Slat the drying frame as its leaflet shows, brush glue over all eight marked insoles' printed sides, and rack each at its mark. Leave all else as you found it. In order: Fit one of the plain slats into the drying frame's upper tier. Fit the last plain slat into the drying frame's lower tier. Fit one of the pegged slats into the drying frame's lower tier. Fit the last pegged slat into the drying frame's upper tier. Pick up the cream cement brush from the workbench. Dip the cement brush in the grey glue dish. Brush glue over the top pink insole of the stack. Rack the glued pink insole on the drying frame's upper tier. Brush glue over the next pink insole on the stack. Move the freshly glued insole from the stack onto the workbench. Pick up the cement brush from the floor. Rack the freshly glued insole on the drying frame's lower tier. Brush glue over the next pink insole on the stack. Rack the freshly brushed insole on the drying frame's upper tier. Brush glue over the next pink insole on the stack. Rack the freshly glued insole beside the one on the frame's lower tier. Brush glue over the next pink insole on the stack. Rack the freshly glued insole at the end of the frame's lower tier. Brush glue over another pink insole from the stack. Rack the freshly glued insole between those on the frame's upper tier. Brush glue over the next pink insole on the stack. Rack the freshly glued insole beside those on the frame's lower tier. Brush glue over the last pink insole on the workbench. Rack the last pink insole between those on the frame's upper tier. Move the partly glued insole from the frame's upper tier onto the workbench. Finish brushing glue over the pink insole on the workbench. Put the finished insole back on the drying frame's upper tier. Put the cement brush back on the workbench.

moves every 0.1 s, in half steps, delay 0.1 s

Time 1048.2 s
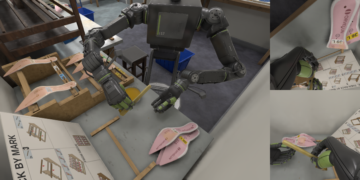C548 R493615334552585505526490404003t514538624i521555625m505557627r490540566l478539560e443590426 L524625332428481433526403500000t513456622i521448621m504441625r489448619l472435610e633620388

R502498501500498500500
hold
hold
hold
R503494505497498497500 Lt502518502i500485504m500491500r499486503l500495500
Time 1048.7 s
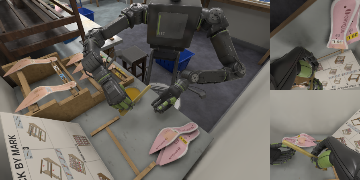C548 R493615334552585505527490404003t514538624i521555625m505557627r490540566l478539560e444590426 L524625332428481433526403500000t513456622i521448621m504441625r489448619l472435610e633620388

R505490510494494495500e495500506 Lt502520502i500483504m500489500l500493500
R508482518489488491500
R510472525486482485500 Lr500492501
R512468529485476481500
R516468530483474480500
